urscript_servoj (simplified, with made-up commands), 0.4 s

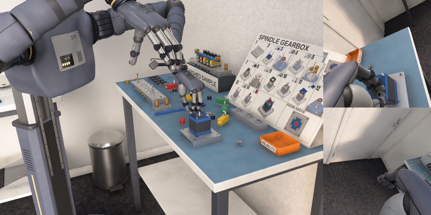R joints 99 43 -67 103 -109 97 -126, 559 -183 384, 0 0 -100, 100 0 0, 96, tips 15 -12 123, 21 106 124, 4 106 125, -13 107 122, -28 104 102. L joints 101 59 -120 129 43 -54 74, 466 191 109, -1 0 -100, -97 25 0, 7, tips 15 -35 124, 24 -57 126, 6 -57 125, -10 -43 56, -22 -42 51. Torso joints 746. Base. Camera 939 -806 575, -47 80 -38, 87 49 -5
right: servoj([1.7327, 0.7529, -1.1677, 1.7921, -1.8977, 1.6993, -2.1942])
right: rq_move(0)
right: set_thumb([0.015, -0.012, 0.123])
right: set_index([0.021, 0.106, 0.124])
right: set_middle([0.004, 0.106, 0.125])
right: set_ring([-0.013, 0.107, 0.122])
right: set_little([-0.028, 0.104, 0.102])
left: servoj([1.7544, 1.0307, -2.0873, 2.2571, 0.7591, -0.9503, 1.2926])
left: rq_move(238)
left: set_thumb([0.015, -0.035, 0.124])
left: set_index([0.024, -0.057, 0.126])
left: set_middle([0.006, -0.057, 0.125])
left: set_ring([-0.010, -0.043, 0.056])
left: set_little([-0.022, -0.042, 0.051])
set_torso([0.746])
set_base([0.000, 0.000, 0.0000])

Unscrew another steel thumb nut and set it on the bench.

right: servoj([1.7317, 0.7522, -1.1683, 1.7912, -1.8987, 1.6982, -2.1946])
left: servoj([1.6453, 0.7400, -1.9465, 2.1968, 0.8828, -1.6251, 2.1614])
left: rq_move(255)
left: set_thumb([0.018, -0.046, 0.121])
left: set_index([0.023, -0.052, 0.124])
left: set_middle([0.006, -0.053, 0.123])
left: set_ring([-0.010, -0.043, 0.055])
left: set_little([-0.021, -0.042, 0.051])
set_base([0.000, 0.000, 0.0002])
